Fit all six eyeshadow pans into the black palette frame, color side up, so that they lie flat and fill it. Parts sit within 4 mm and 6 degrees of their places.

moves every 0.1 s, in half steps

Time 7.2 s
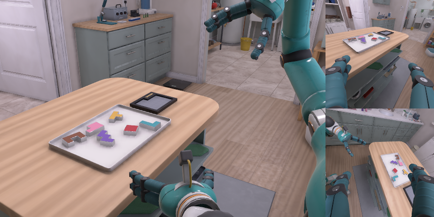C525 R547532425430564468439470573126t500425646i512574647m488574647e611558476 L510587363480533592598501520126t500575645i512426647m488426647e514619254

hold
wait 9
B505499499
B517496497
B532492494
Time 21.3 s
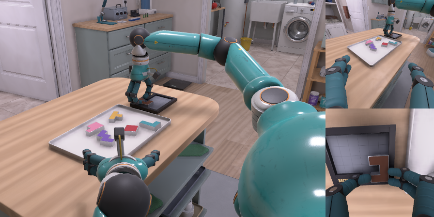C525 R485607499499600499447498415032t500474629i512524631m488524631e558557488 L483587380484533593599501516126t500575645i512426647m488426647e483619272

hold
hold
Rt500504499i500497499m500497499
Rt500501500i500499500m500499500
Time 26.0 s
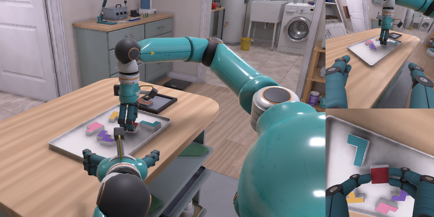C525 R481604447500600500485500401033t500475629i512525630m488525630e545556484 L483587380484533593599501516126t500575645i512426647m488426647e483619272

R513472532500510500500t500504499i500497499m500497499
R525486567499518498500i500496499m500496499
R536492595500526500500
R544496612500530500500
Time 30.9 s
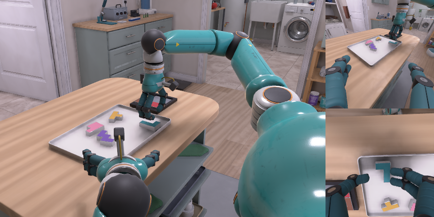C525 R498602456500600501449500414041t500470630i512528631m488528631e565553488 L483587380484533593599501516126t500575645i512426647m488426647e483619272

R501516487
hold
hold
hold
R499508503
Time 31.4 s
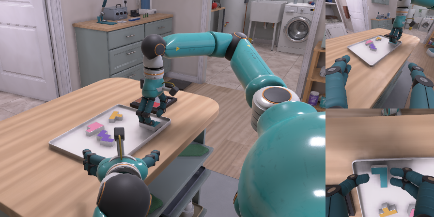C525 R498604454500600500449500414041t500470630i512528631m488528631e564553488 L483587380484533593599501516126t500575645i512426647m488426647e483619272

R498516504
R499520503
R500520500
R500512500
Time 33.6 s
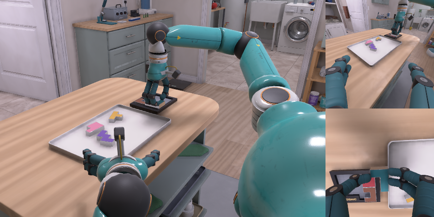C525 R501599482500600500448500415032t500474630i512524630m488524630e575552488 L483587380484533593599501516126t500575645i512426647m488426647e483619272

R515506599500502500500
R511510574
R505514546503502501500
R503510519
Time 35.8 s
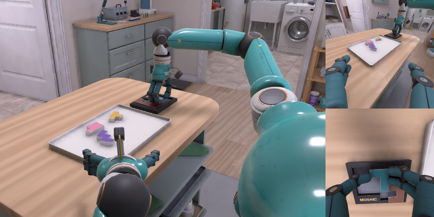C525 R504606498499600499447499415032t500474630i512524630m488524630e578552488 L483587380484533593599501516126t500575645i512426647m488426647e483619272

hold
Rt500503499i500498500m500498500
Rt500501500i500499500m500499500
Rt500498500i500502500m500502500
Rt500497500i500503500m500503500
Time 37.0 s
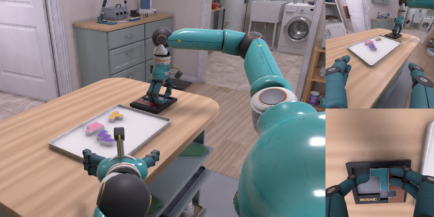C525 R504606498499600499447499415041t500470630i512528631m488528631e578552488 L483587380484533593599501516126t500575645i512426647m488426647e483619272

R500484500
R495476492
R486472478500498500500
R472472452500494500500
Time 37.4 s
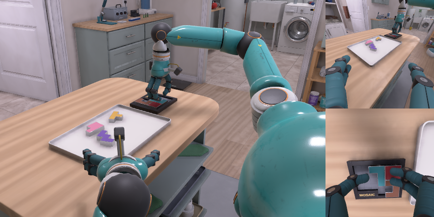C525 R502601496499600499448499415041t500470630i512528631m488528631e576552488 L483587380484533593599501516126t500575645i512426647m488426647e483619272

R453476418500490500500
R438482395500486500500e435504498
R434492388500484500500e420502493
R433496386500484500500e414502488
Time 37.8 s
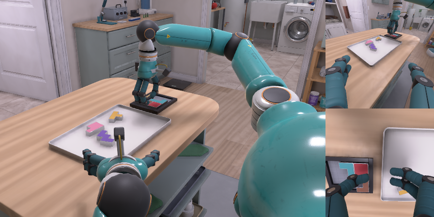C525 R490598476499600499456499410041t500470630i512528631m488528631e563553488 L483587380484533593599501516126t500575645i512426647m488426647e483619272

R434500383500484500500
R434500383500484500500
R433500386500484500500
R435506390500486500500
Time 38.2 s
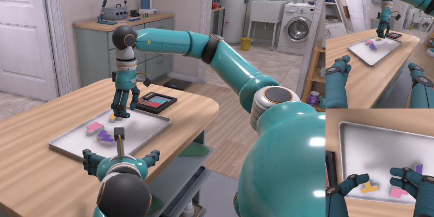C525 R476598451500600500467500405041t500470630i512528631m488528631e542555482 L483587380484533593599501516126t500575645i512426647m488426647e482619272

R439516396500486500500
R452524417501488502500e431502458
R469528446e460502473
R485520472498496501500e481508488
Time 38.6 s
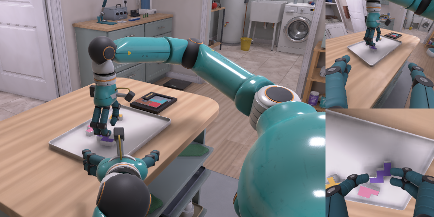C525 R465602433500600501475501403041t500470630i512528631m488528631e527556474 L483587380484533593599501516126t500575645i512426647m488426647e483619272

R495512489
hold
hold
hold
R501508502500502500500
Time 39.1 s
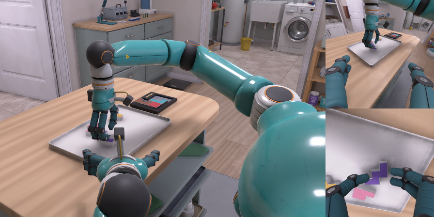C525 R465603431500600500476500403041t500470630i512528631m488528631e526557473 L483587380484533593599501516126t500575645i512426647m488426647e483619272

R501516502
R501520502
R500518500
R500512500
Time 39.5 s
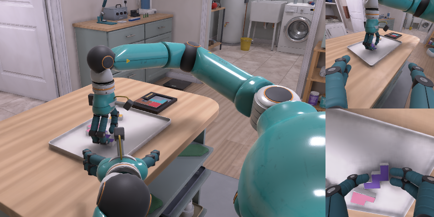C525 R465607432500600500475500403041t500470630i512528631m488528631e526558474 L483587380484533593599501516126t500575645i512426647m488426647e483619272

hold
hold
hold
Rt500508500i500495500m500495500
hold
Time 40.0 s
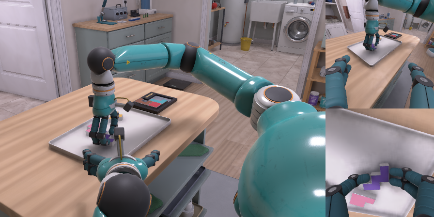C525 R465608432500600500475500403035t500474630i512526631m488526631e526558474 L483587380484533593599501516126t500575645i512426647m488426647e483619272

Ri500495500m500495500
Rt500499499i500499500m500499500
Rt500501498i500498499m500498499
hold
R500488500t500503498i500497499m500497499
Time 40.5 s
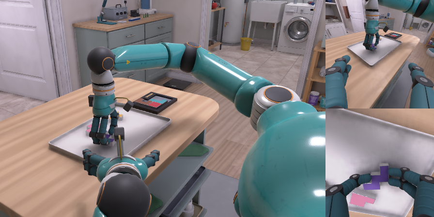C525 R465608432500600500475500403033t500474630i512524631m488524631e526558474 L483587380484533593599501516126t500575645i512426647m488426647e483619272

R500466500t500504498
R503458508501498502500i500496499m500496499
R511470521501490502500
R527482547500478500500t500505498
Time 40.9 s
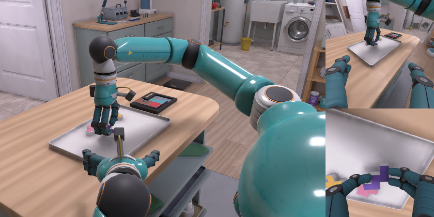C525 R467601435499600500480500402032t500474629i512524631m488524631e528556474 L483587380484533593599501516126t500575645i512426647m488426647e483619272

R545488578499464498500
R555490598499454498500
R561494608500448500500
R562498610500446500500
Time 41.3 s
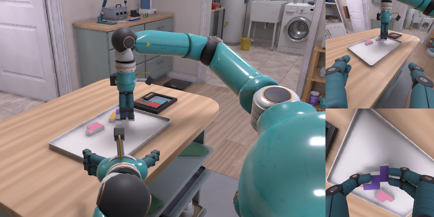C525 R479599456499600500515500401032t500475630i512524631m488524631e544556484 L483587380484533593599501516126t500575645i512426647m488426647e483619272

R561500608501446497500
R560500606501448497500
R562502610500446500500
R562500610500446500500
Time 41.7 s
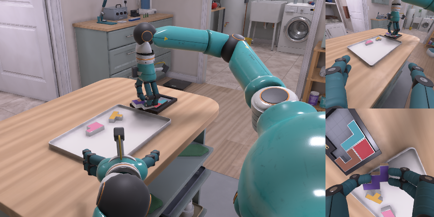C525 R492599480499600500552500415032t500475630i512524631m488524631e563555488 L483587380484533593599501516126t500575645i512426647m488426647e483619271

R562500610500446500500
R559502605500448500500
R555508598500452500500
R545510578502462499500
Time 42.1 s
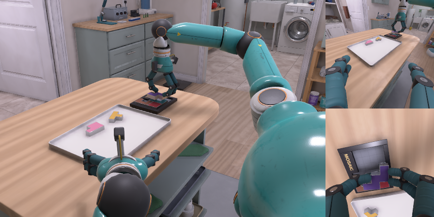C525 R505600502500600499579500439032t500474630i512524631m488524631e577552488 L483587380484533593599501516126t500575645i512426647m488426647e483619271

R529512553502474499500
R515508528502484499500
R506504510
hold
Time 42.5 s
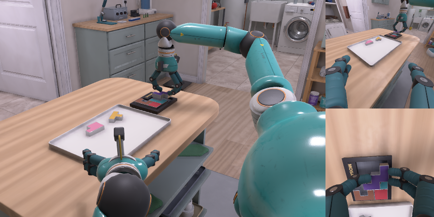C525 R508601507500600500585500447032t500475630i512524631m488524631e579552488 L483587380484533593599501516126t500575645i512426647m488426647e483619272

hold
hold
R498500501498500501500
R498504501
R499510503497500499500
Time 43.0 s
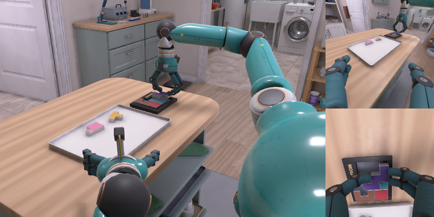C525 R508602507500600499585500447032t500475630i512524631m488524631e579552488 L483587380484533593599501516126t500575645i512426647m488426647e483619272

R500512500
R499510498
R499508498
R497510499
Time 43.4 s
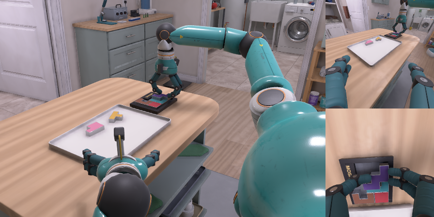C525 R507604507500600498585499447032t500475630i512524631m488524631e579552488 L483587380484533593599501516126t500575645i512426647m488426647e483619272

R497510499
R500508500
R503504498
hold
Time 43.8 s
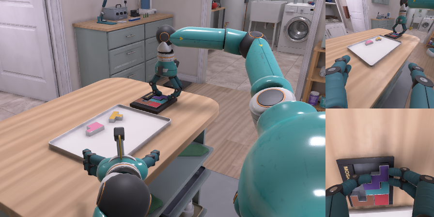C525 R507606507500600498585499447032t500475630i512524631m488524631e579552488 L483587380484533593599501516126t500575645i512426647m488426647e483619272

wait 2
Rt500502499i500498499m500498499
Rt500501500i500499500m500499500
Rt500498500i500502500m500502500
Rt500497500i500503500m500503500
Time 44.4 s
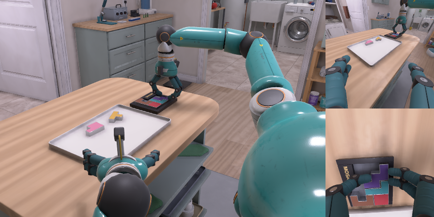C525 R508606507500600498585499447034t500474630i512525631m488525631e579552488 L483587380484533593599501516126t500575645i512426647m488426647e483619272

Rt500496500i500504500m500504500
Ri500503500m500503500
hold
hold
R500496500
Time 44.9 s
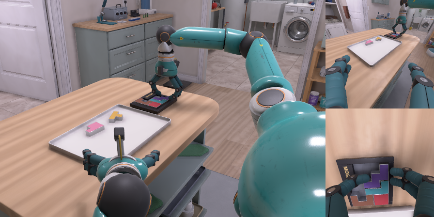C525 R508606507500600498585499447040t500470630i512528631m488528631e579552488 L483587380484533593599501516126t500575645i512426647m488426647e483619272

R500486500
R494478494
R485474484500502500500
R465474463
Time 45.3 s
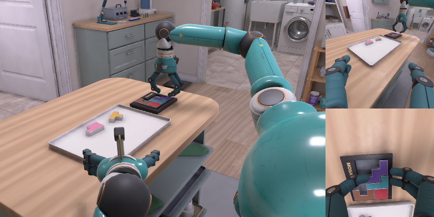C525 R506602505500600498584499446041t500470630i512528631m488528631e578552488 L483587380484533593599501516126t500575645i512426647m488426647e483619272

R441476440500504500500
R427482425e436508500
R420490418500504500500
R418494415503504501500
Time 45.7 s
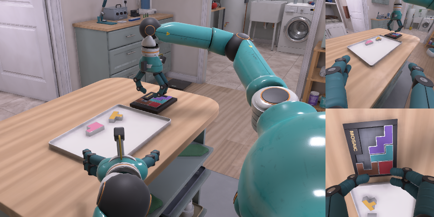C525 R492598490500600498583499444041t500470630i512528631m488528631e565554488 L483587380484533593599501516126t500575645i512426647m488426647e483619272

R419502416503504501500
R420502414500504500500
R419500416500506500500
R419498416
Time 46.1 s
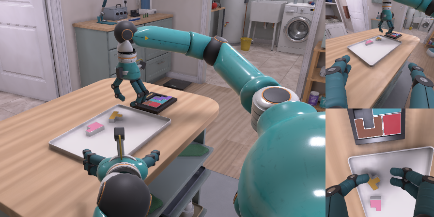C525 R474598472500600499581499441041t500470630i512528631m488528631e546556484 L483587380484533593599501516126t500575645i512426647m488426647e483619272

R419500416501504502500
R423508419501504502500
R429518424501504502500e426506454
R443524439e445504461
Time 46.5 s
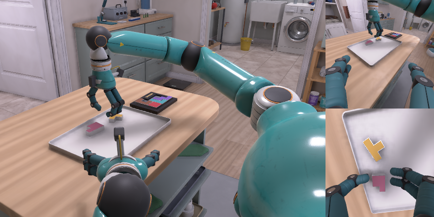C525 R457600455500600500579500439041t500470630i512528631m488528631e527558475 L483587380484533593599501516126t500575645i512426647m488426647e483619272

R461524461501502502500
R480520479
R493512493
hold
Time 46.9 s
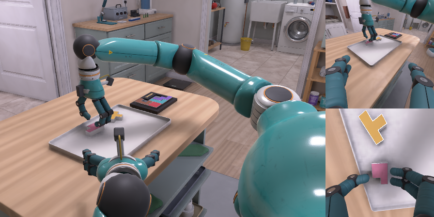C525 R452604449500600500578500438041t500470630i512528631m488528631e522559471 L483587380484533593599501516126t500575645i512426647m488426647e483619271

hold
hold
R501506502
R504514502499502498500
R504520502
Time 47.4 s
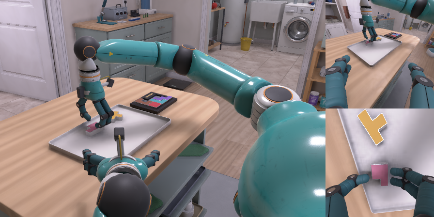C525 R452605449500600500578500437041t500470630i512528631m488528631e522560471 L483587380484533593599501516126t500575645i512426647m488426647e483619271

R500518500
R500512500
hold
hold
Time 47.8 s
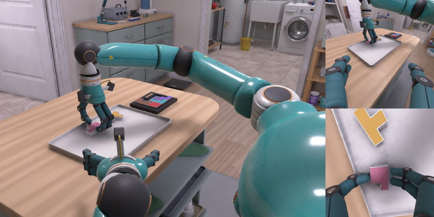C525 R452608449500600500578500437041t500470630i512528631m488528631e522561472 L483587380484533593599501516126t500575645i512426647m488426647e483619271

hold
Rt500507500i500495500m500495500
hold
Ri500495500m500495500
Rt500498500i500499500m500499500
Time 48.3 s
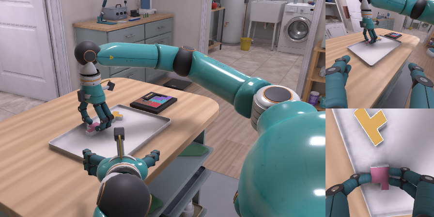C525 R452608449500600500578500437033t500474630i512524631m488524631e522561472 L483587380484533593599501516126t500575645i512426647m488426647e483619271

Rt500500498i500498499m500498499
Rt500502497i500497498m500497498
R500488500t500502499i500498499
R500466500t500504499i500497499m500497499
R503458505500496500500
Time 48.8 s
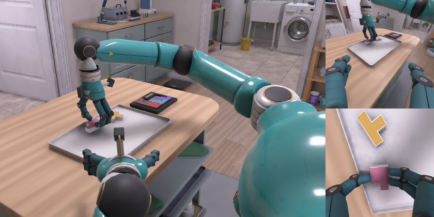C525 R452603450500600500578500437033t500474629i512524630m488524630e522560471 L483587380484533593599501516126t500575645i512426647m488426647e483619271

R512468516500486500500t500505498i500496499m500496499
R530482540500470500500
R550488568498450501500
R563492585498436501500
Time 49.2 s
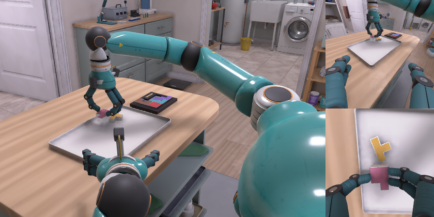C525 R460599460500600499592500461032t500474629i512524631m488524631e529558476 L483587380484533593599501516126t500575645i512426647m488426647e483619271

R567494592499432498500
R569498591499430498500
R569500591499428498500
R569500594500428500500
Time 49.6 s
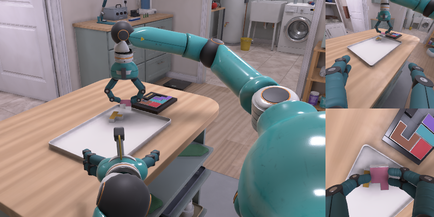C525 R475599480500600499599500513032t500474629i512524631m488524631e546558485 L483587380484533593599501516126t500575645i512426647m488426647e483619271

R569500594500428500500
R569500591500430500500
R569500591499430498500
R566504591499430498500
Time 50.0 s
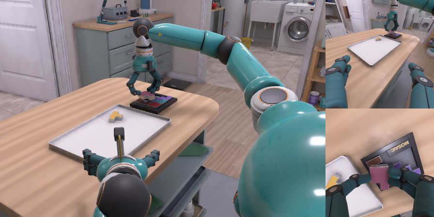C525 R490599500500600499580500561032t500474629i512524631m488524631e561556488 L483587380484533593599501516126t500575645i512426647m488426647e483619271

R562508584500434500500
R549510566502448499500
R533510545502464499500
R517508523500480500500
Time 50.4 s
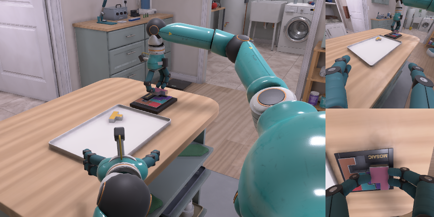C525 R500601513501600500555500584032t500474629i512524631m488524631e568555489 L483587380484533593599501516126t500575645i512426647m488426647e483619271

R508504509
hold
hold
hold
R497502499501500502500
